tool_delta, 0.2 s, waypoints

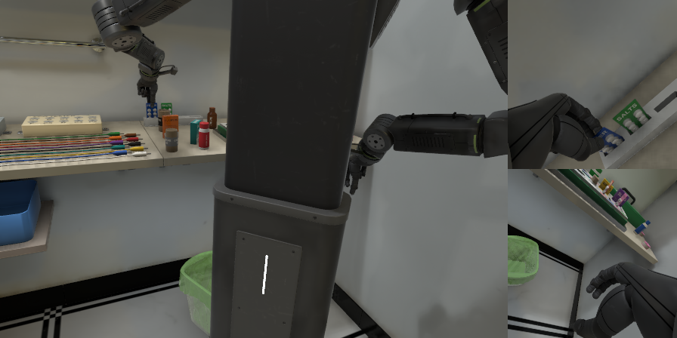R 285 340 825, 0 100 0, -9 0 100, 38, tips 13 14 104, 20 65 105, 6 65 105, -8 34 55, -18 33 50. L -365 227 1230, 0 100 0, 43 0 -90, 0, tips 13 -31 104, 20 -43 105, 5 -42 105, -8 -33 52, -18 -33 48. Base. Camera 1107, 2 35 94, 100 -7 0

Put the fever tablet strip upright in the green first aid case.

R500500500500500500501t500500500i500500500m500500500r500500500l500500500 L500500485t501489496i499505498m500505498r500500498l501500499 B500500500
